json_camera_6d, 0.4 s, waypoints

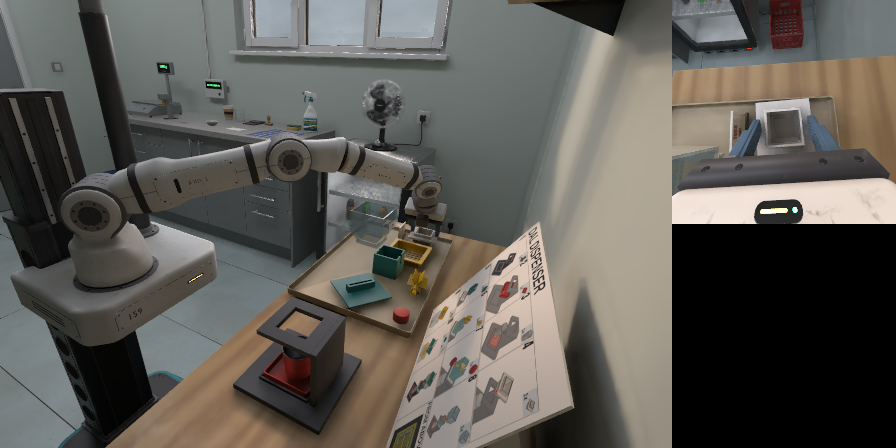R 282 18 1066, 20 58 79, 90 22 -38, 66. Base. Camera 1322, 4 -91 -42
{"arm": {"position": [0.282, 0.018, 1.066], "rotation": [0.394, -0.785, 0.478, 0.898, 0.217, -0.384], "gripper": 0.066}, "base": [0.000, 0.000, 0.000]}

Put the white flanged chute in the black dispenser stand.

{"arm": {"position": [0.282, 0.018, 1.066], "rotation": [0.394, -0.783, 0.481, 0.898, 0.215, -0.385], "gripper": 0.015}, "base": [0.000, 0.000, 0.000]}
